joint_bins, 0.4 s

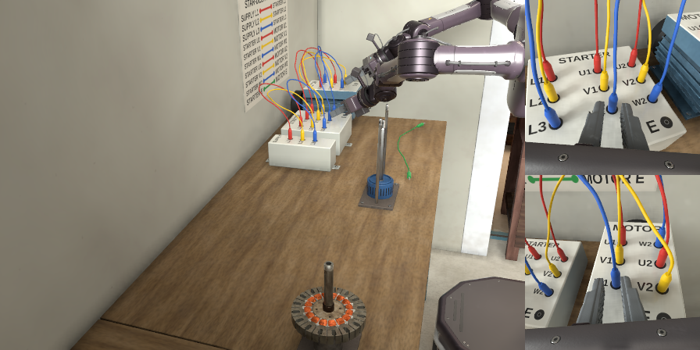R joints 109 67 -121 108 -23 -21 -72, 651 -271 170, 82 17 -55, 21 -98 0, 19. L joints 94 17 -112 91 -27 -41 -52, 648 -67 113, 80 -30 -53, -35 -94 0, 19. Torso joints 691. Base. Camera 271 1537 667, 34 -84 -43, -93 -36 -5

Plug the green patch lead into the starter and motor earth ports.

155 132 139 144 62 181 126 43 163 164 147 164 61 217 126 43 128 128 128 128
